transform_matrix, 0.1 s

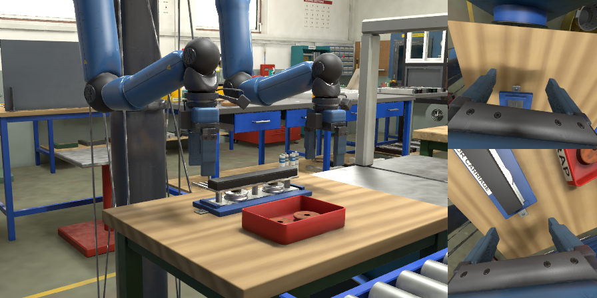R 412 -130 984, -1 0 -100, 94 -34 0, 94. L 423 240 960, 0 -1 -100, 99 -10 0, 94. Base. Camera 1235 -698 1191, -78 60 -17, 61 80 0
right matrix: 0.345 0.939 -0.006 0.412 0.939 -0.345 -0.003 -0.130 -0.005 -0.005 -1.000 0.984; gripper: 0.094
left matrix: 0.104 0.995 0.004 0.423 0.995 -0.104 -0.005 0.240 -0.005 0.005 -1.000 0.960; gripper: 0.094
base: 0.000 0.000 0.000

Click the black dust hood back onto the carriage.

done
